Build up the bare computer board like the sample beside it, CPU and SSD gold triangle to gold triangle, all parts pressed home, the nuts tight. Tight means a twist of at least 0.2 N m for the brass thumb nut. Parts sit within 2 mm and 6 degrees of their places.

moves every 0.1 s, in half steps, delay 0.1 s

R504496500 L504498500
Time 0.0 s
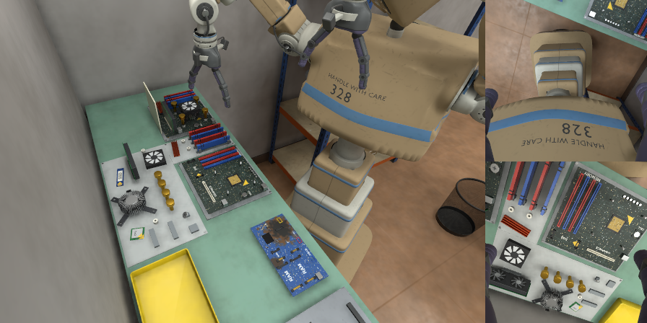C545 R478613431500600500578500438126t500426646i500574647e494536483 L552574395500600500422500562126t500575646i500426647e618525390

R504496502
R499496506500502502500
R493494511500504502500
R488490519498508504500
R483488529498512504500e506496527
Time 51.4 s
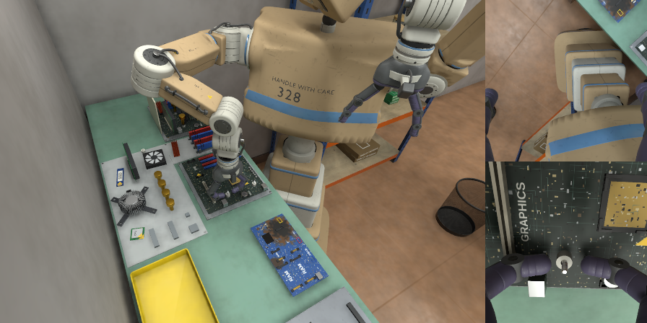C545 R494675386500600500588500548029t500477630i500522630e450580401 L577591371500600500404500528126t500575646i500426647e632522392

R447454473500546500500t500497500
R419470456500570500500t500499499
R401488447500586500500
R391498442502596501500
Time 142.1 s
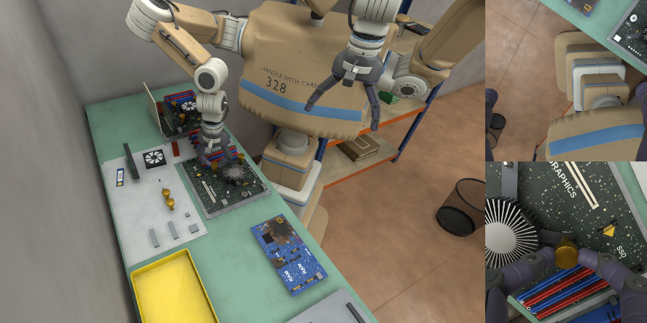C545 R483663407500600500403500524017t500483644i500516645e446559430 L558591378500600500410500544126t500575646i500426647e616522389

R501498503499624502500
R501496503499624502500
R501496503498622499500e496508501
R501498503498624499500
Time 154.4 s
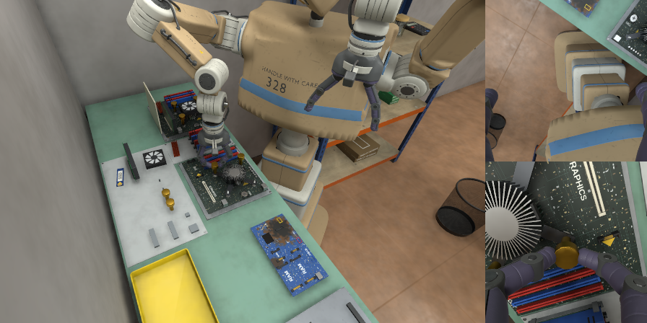C545 R483663407499600501400499501017t500484644i500517645e447559430 L558591378500600500410500544126t500575646i500426647e616522389

R499498502498624499500e491510501
R501498503499622502500
R501498503499622502500
R501498503498622499500
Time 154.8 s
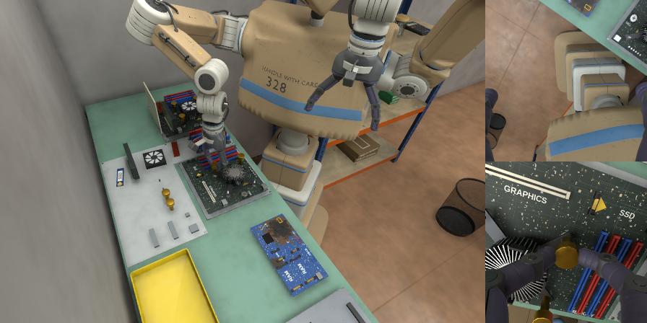C545 R483663407499600501438499579017t500484644i500517645e446561430 L558591378500600500410500544126t500575646i500426647e616522388

R501498503498624499500e493510502
R501498503500624500500
R501498503500624500500
R501498503499624502500
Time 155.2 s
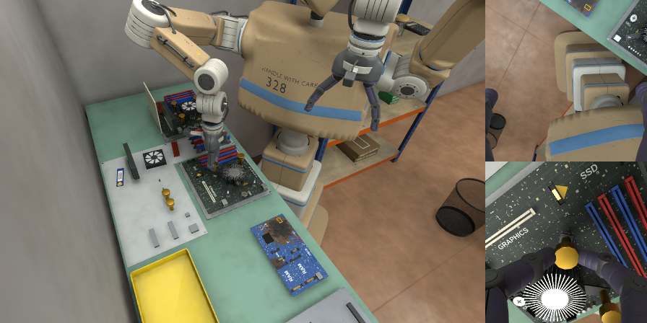C545 R482663407500600501524499597017t500484644i500517645e444564430 L558591378500600500410500544126t500575646i500426647e616522389

R501498503499622502500e499508497
R502498501497622501500
R502498501498622499500
R502498501498622499500
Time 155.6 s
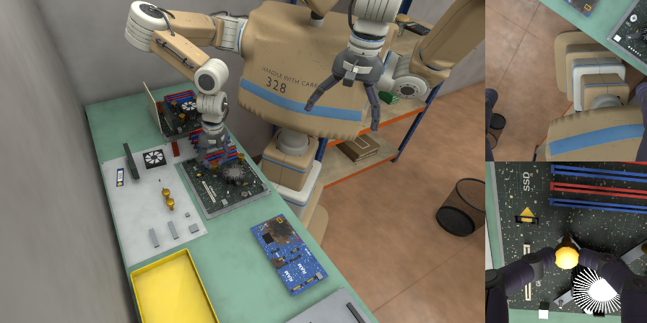C545 R482663407499600500591501542017t500484644i500517645e443566430 L558591378500600500410500544126t500575646i500426647e616522389

R502498501499620502500e499506497
R502498501499622502500
R502498501499622502500
R502498501500622500500
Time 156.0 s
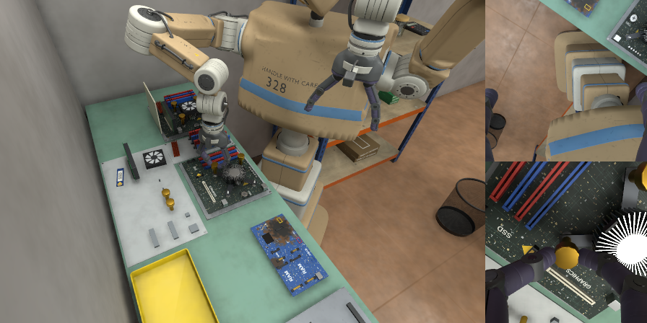C545 R483663407499600501590501456017t500484644i500517645e442568430 L558591378500600500410500544126t500575646i500426647e615522389

R502498501498622499500e498510499
R502498501497622501500
R502498501499612502500
R500498500500574500500
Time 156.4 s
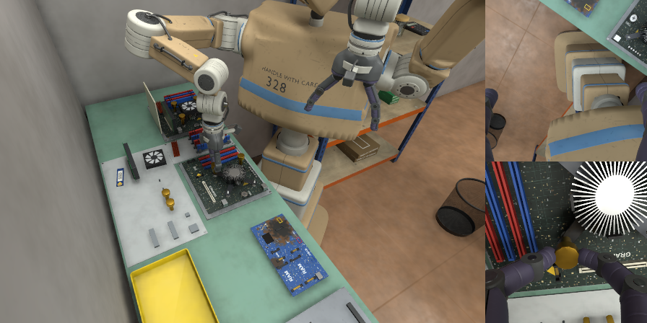C545 R483663407499600500522500402017t500484644i500517645e441570430 L558591378500600500410500544126t500575646i500426647e615522388

R500498500500528500500
hold
hold
R499496502500496500500t500531482i500455468
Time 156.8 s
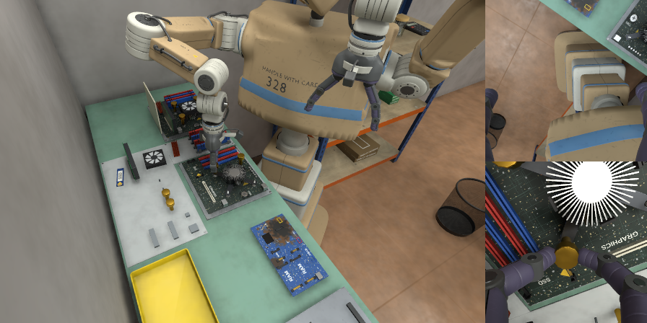C545 R483663407499600500500500400017t500483644i500516645e441572430 L558591378500600500410500544126t500575646i500426647e615522388

R499496502500490500500t500511496i500482493
R500498500500464500500t500499500i500501500e504492499
R501498503500432500500t500497500i500503500
R501498503502408501500t500497500i500503500
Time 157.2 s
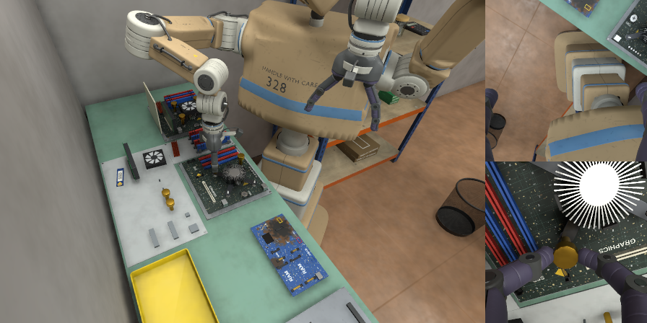C545 R483663407500600500517500402021t500481645i500518645e441571430 L558591378500600500410500544126t500575646i500426647e615522388

R499498502502394501500i500502500
R501498503500388500500e506488500
R501498503500386500500i500502500
R501496503500388500500t500498501i500503501
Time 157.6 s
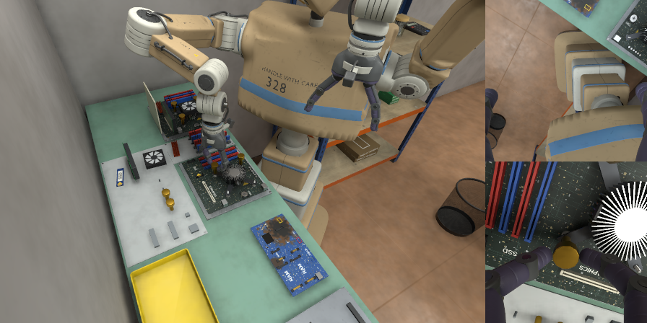C545 R483663407499600500581501441025t500478645i500520645e442569430 L558591378500600500410500544126t500575646i500426647e615522388

R501496503502386501500i500503501
R501498503502386501500t500497501i500503501e503492499
R502498501500388500500
R502498501500386500500e504488499
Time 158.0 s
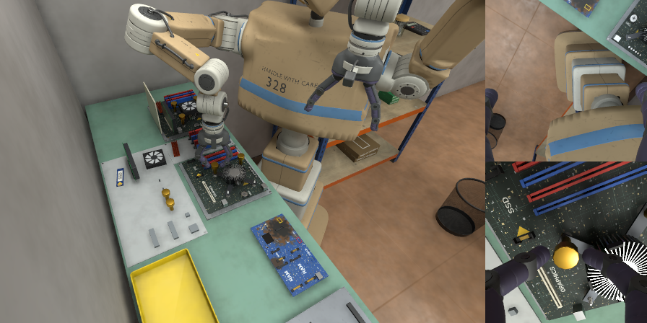C545 R483663407499600501598501520031t500476646i500523646e443567430 L558591378500600500410500544126t500575646i500426647e615522389

R501498503500388500500
R501496503500388500500
R499498502500386500500e504490501
R499498502502386501500
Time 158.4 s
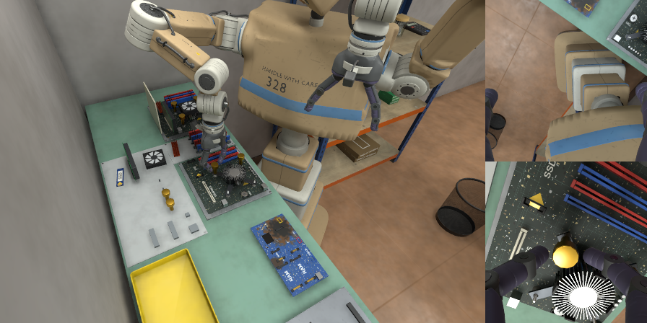C545 R483663407499600500551500586032t500475646i500524646e443565430 L558591378500600500410500545126t500575646i500426647e615522388

R502496501502388501500
R502496501500388500500
R501498503501384498500e506490502
R501498503501386498500
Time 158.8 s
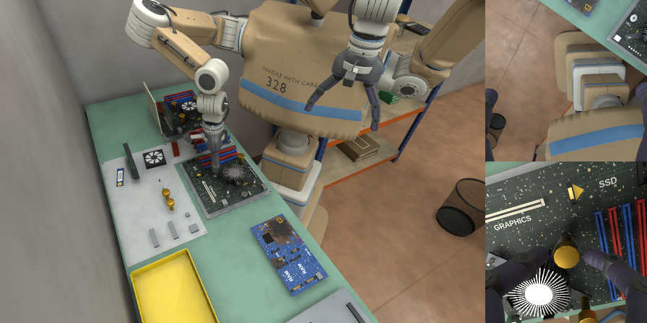C545 R483663407499600500471500596032t500475646i500524646e445563430 L558591378500600500410500544126t500575646i500426647e615522388

R501498503500388500500
R502496501500386500500
R499498502500390500500e509488499
R499498502500390500500
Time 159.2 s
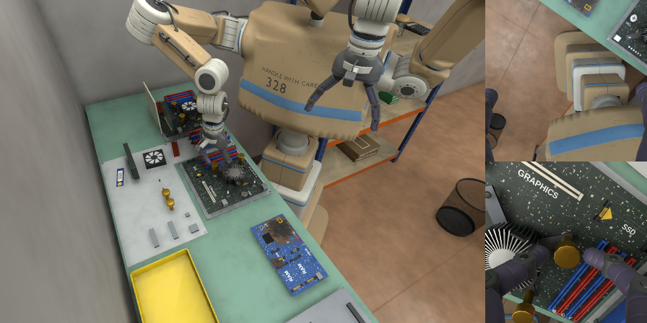C545 R483663407499600500410499543032t500475646i500524646e446561430 L558591378500600500410500544126t500575646i500426647e615522389

R501498503500388500500
R501498503500386500500
R502496501500386500500t500505500i500494500
R502496501502386501500t500504499i500494498e509488499
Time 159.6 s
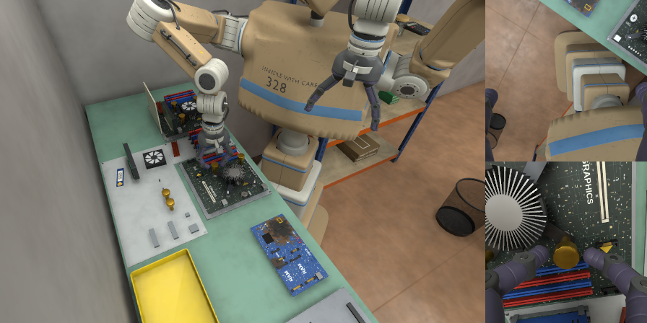C545 R483663407499600500407499463032t500475646i500524646e447559430 L558591378500600500410500544126t500575646i500426647e615522388

R501498503502394501500t500519493i500472489
R501498503501420498500t500504500i500496500
R501498503501456498500t500504499i500492498
R501498503500524500500t500521490i500468483
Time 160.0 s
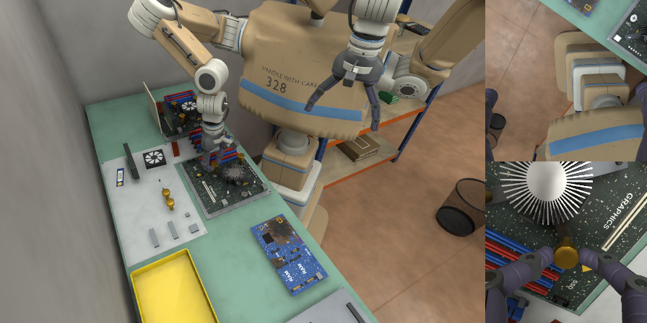C545 R483663407500600500450500414021t500481645i500518646e449557430 L558591378500600500410500544126t500575646i500426647e615522388

R501498503499584502500t500536477i500450462e499506497
R501498503500614500500t500540473i500447454
R501498503498622499500t500540473i500447454
R501496503498620499500e496508501
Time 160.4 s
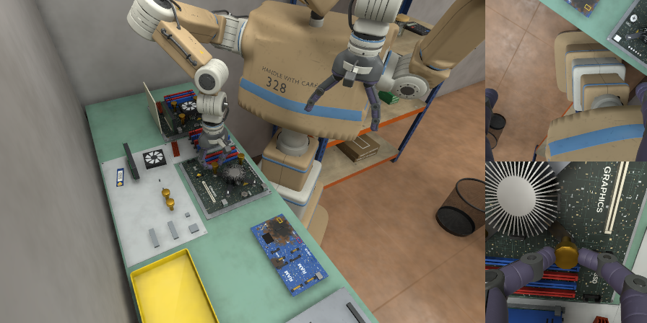C545 R483663407500600501410500457017t500483644i500517645e448558430 L558591378500600500410500544126t500575646i500426647e615522388

R501496503499618502500
R501496503500618500500
R501496503500622500500
R501496503500620500500
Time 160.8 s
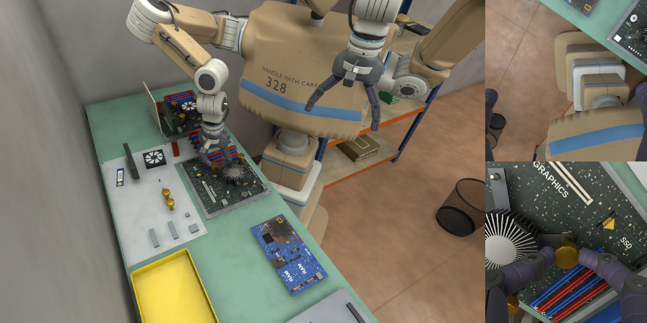C545 R483663407500600500409500542017t500484644i500517645e446560430 L558591378500600500410500544126t500575646i500426647e616522389

R501496503499620502500e496508499
R501496503499618502500
R501496503497620501500
R501496503498620499500e493508502
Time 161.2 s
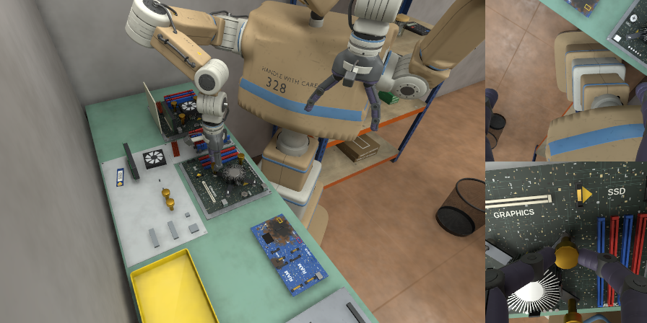C545 R483663407499600501473499596017t500484644i500517645e445563430 L558591378500600500410500544126t500575646i500426647e616522389

R501496503500622500500
R501496503500622500500
R501496503499620502500
R501496503499622502500e496508499
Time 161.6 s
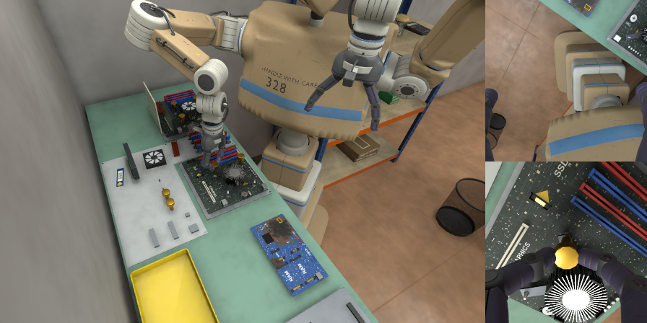C545 R482663407500600501557500582017t500483644i500516645e444565430 L558591378500600500410500544126t500575646i500426647e616522389

R502496501498620499500
R502496501498620499500
R502496501499620502500e499508497
R502496501499622502500
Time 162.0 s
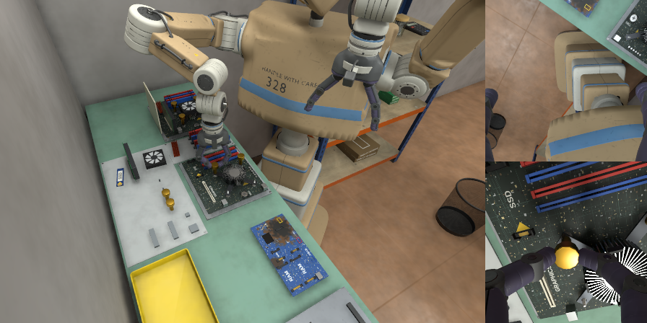C545 R482663407500600500600500508017t500484644i500517645e442568430 L558591378500600500410500545126t500575646i500426647e616522388

R502496501499620502500
R502496501498618499500e497506501
R502496501498622499500
R502496501500622500500
